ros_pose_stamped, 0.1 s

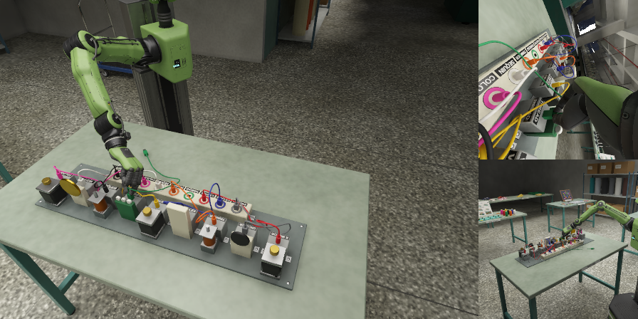R 622 -518 110, 28 -48 -83, 92 38 9, 0, tips 14 40 123, 17 56 125, 7 45 63, -10 42 56. Base. Camera 1342 -663 796, -58 49 -66, 65 76 -1
pose: {position: {x: 0.6219, y: -0.5178, z: 0.1095}, orientation: {x: 0.542, y: 0.787, z: -0.125, w: 0.266}}
gripper: {position: 0.0000}
thumb: {thumb_x: 0.0142, thumb_y: 0.0396, thumb_z: 0.1228}
index: {index_x: 0.0170, index_y: 0.0557, index_z: 0.1250}
middle: {middle_x: 0.0065, middle_y: 0.0447, middle_z: 0.0631}
ring: {ring_x: -0.0097, ring_y: 0.0421, ring_z: 0.0564}
base: {forward: 0.0000, left: 0.0000, turn_left: 0.000}

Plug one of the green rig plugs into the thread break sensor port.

pose: {position: {x: 0.6240, y: -0.5185, z: 0.1063}, orientation: {x: 0.543, y: 0.789, z: -0.124, w: 0.261}}
gripper: {position: 0.0018}
thumb: {thumb_x: 0.0152, thumb_y: 0.0286, thumb_z: 0.1238}
index: {index_x: 0.0150, index_y: 0.0647, index_z: 0.1250}
middle: {middle_x: 0.0065, middle_y: 0.0417, middle_z: 0.0691}
ring: {ring_x: -0.0097, ring_y: 0.0411, ring_z: 0.0614}
base: {forward: -0.0001, left: 0.0000, turn_left: -0.001}
